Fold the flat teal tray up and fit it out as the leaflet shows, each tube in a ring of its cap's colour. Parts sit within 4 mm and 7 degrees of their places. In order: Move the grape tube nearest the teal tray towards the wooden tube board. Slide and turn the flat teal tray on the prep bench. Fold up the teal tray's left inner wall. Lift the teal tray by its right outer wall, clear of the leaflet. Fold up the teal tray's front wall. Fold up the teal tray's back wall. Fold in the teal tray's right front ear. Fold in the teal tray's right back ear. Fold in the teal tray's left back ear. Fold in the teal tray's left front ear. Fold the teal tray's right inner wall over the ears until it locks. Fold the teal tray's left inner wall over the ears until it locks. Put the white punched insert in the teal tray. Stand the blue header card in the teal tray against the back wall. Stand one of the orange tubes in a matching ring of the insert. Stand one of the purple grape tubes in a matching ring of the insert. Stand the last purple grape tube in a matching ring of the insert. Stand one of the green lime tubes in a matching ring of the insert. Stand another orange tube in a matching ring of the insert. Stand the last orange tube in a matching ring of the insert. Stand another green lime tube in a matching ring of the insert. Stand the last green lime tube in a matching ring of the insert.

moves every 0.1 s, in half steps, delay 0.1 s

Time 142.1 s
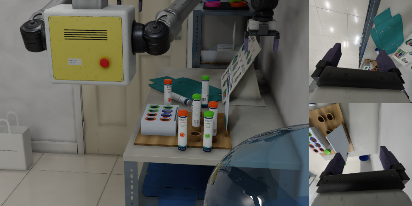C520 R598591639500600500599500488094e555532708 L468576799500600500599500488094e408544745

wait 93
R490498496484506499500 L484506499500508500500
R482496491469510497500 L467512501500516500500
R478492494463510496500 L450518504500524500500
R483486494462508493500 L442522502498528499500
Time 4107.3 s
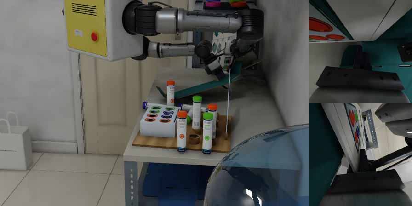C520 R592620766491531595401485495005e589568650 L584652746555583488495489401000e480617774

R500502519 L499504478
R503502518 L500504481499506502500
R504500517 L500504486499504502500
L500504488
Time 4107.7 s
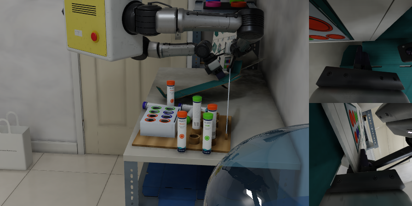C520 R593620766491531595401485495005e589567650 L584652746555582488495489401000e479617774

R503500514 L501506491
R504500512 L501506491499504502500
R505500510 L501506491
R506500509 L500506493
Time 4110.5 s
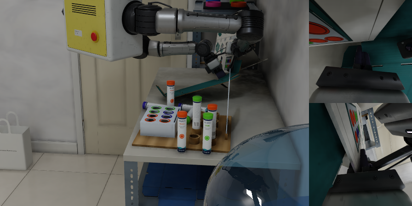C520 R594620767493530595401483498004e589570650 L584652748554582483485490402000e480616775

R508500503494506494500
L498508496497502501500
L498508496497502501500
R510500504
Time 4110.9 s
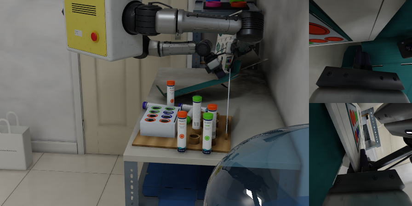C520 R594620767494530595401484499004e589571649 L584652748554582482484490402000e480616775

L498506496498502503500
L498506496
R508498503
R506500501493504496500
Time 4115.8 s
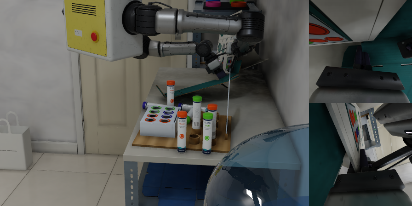C520 R594620764494530595401484499003e589570647 L584652746554582483483491402000e480616774

hold
hold
L498508477
R503502511
hold
L497506475
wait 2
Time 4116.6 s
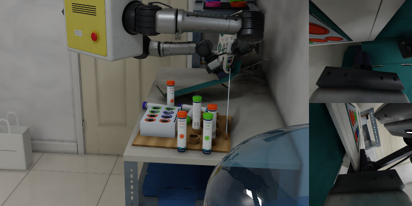C520 R594619764494530595401484499003e589570647 L584651746554582483483491402000e480616774

L498508473
R502502513
L496506472
L496506472
L497506470
hold
R502502515
L497506470
L498506468
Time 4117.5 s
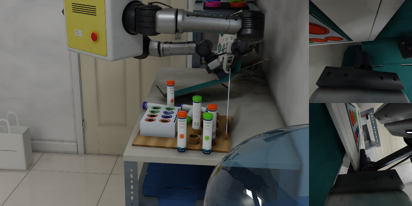C520 R594619764494531595401484499003e589570647 L584651745554582483484491402000e480616774

hold
L497508467
hold
L498506466
hold
R503502518 L498506466
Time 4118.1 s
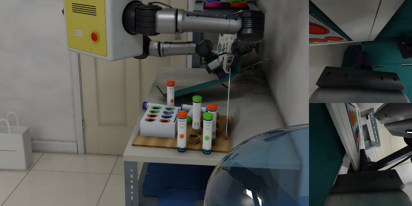C520 R594619764494531595401484499003e589569647 L585651745554582484484491402000e480616774

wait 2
L496508465
hold
R502504520 L497508463
hold
L497506463
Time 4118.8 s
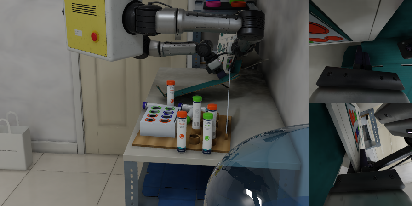C520 R595619764494531595401484499003e589569647 L585651745554582484484491402000e480616774

hold
hold
hold
L496506460
R501504522
hold
hold
hold
L497508458
hold
hold
hold
hold
hold
L496506457
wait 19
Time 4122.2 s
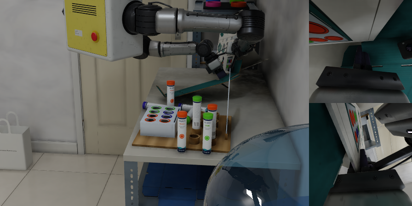C520 R595619764494531595401484499003e589569647 L585651745554582485485491402000e480616774

hold
hold
hold
hold
hold
hold
hold
hold
hold
hold
R501504524
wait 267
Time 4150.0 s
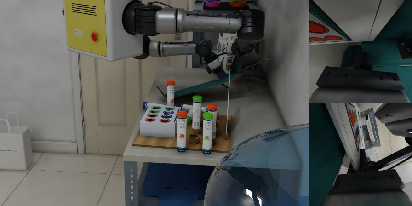C520 R594619764494531595401484499003e589569647 L585651745554583484486490401000e480616773

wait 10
L499506460
hold
L497506458
hold
hold
hold
L499506457
hold
hold
hold
hold
L497506456
hold
hold
L498506454
R502504527
hold
L498506454
hold
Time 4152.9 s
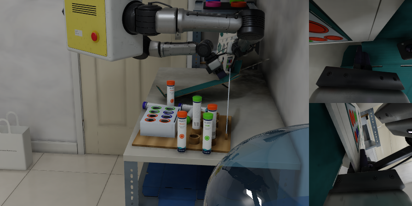C520 R595619764494531595401484499003e589568647 L585651745554582485487491401000e481616773

hold
hold
hold
hold
hold
L497506451
hold
hold
hold
hold
hold
hold
hold
hold
hold
hold
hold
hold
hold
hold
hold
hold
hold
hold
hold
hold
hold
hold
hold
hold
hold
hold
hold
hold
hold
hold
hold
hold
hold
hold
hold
L498506454
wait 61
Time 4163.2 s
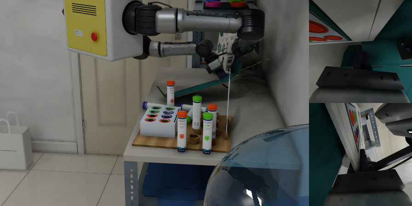C520 R595619764494531595401484499003e589568647 L585651744554582485487490401000e481616773

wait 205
R501502529
L497506456
hold
L498508454
hold
hold
hold
hold
hold
hold
L497506451
hold
hold
hold
hold
hold
hold
hold
hold
hold
hold
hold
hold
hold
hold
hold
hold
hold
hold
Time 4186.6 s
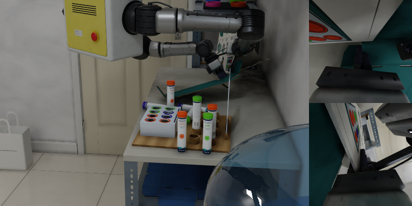C520 R595619764494531595401484499004e589568647 L585651744555582485488490401000e481616773

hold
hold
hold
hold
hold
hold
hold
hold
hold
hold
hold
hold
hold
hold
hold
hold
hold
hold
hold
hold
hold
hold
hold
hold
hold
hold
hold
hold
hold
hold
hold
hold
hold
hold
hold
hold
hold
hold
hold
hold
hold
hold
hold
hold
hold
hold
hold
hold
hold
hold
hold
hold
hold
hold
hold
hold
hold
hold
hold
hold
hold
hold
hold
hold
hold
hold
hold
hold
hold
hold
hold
L498508454
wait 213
R502502532
hold
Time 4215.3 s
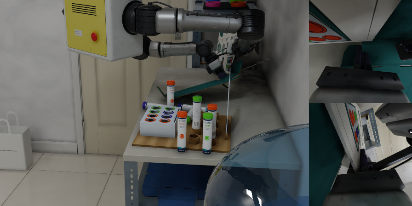C520 R595619764494531595401484499004e589568647 L585651744555582485488490401000e481616773

hold
L496508453
hold
hold
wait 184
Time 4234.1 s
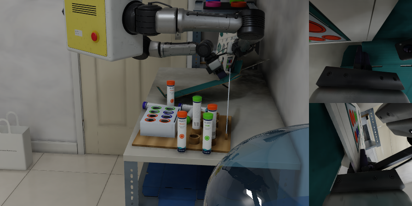C520 R595619764494531595401483499004e589568647 L585651744555582485488490401000e481616773

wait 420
L498508454
hold
hold
hold
hold
R500502531 L496506453
hold
hold
hold
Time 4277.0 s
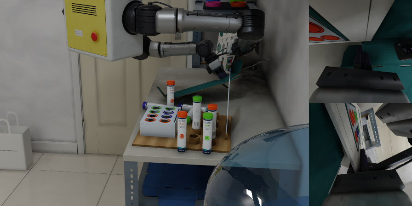C520 R595619764494531595401483499004e589568647 L585651743555582485488490401000e481616773

hold
hold
hold
hold
hold
hold
hold
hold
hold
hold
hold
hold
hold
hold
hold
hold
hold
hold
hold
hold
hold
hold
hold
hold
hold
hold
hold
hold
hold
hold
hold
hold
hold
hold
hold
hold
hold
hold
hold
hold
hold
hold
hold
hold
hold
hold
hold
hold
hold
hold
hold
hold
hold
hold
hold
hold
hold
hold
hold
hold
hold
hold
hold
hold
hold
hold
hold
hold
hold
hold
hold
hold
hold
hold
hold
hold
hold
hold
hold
L498508454
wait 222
L498506454
hold
hold
hold
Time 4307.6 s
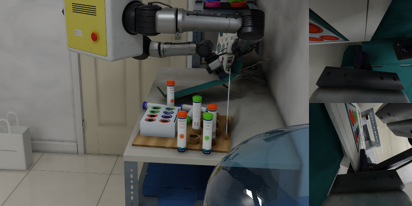C520 R595619764494531595401484499004e589568647 L585651743555582485488490401000e481616772

hold
R502502532
hold
hold
L497508451
hold
hold
R500502531
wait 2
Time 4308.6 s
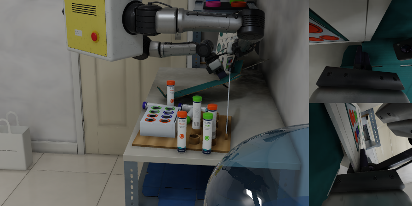C520 R595619764494531595401484499004e589568647 L585651743555582485488490401000e481616772

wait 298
L498506454
hold
hold
hold
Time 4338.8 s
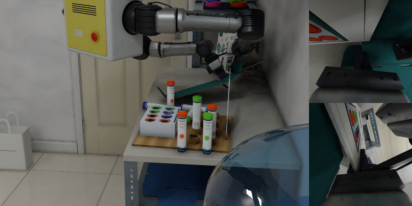C520 R595619764494531595401484499004e589568647 L585651743555582485488490401000e481616772

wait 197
L498508454
hold
hold
hold
hold
hold
hold
hold
hold
hold
hold
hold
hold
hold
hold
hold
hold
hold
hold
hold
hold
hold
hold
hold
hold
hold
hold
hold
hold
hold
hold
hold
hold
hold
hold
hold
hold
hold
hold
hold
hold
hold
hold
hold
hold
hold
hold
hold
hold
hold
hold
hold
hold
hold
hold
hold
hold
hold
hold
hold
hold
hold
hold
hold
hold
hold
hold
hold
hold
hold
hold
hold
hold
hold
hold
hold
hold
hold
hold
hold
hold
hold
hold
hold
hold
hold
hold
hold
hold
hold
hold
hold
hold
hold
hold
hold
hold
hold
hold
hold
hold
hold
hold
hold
L498506454
hold
R502502532
hold
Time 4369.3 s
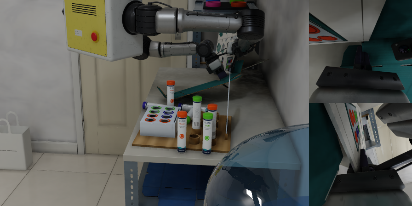C520 R595619764494531595401484499004e589568648 L585651743555582485488490401000e481616772

hold
L496506453
hold
hold
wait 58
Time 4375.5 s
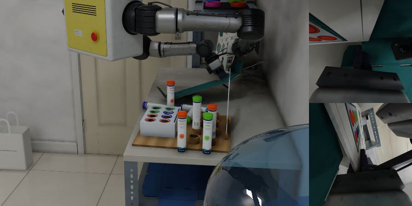C520 R595619764494531595401483499004e589568648 L585651743555582485488490401000e481616772

hold
hold
hold
hold
hold
hold
hold
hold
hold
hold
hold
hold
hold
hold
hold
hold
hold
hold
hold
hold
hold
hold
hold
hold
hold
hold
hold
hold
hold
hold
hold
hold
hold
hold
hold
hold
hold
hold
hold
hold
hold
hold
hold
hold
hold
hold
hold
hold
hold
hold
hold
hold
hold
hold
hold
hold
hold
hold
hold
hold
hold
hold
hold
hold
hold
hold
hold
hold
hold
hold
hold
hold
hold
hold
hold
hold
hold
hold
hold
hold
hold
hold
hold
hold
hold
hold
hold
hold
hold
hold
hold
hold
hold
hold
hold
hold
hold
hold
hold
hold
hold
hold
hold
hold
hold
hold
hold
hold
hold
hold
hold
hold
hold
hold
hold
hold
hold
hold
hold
R500502531
hold
hold
hold
hold
hold
hold
hold
hold
hold
hold
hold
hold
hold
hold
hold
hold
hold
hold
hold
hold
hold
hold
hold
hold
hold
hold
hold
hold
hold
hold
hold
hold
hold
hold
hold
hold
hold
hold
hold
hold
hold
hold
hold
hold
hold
L498508454
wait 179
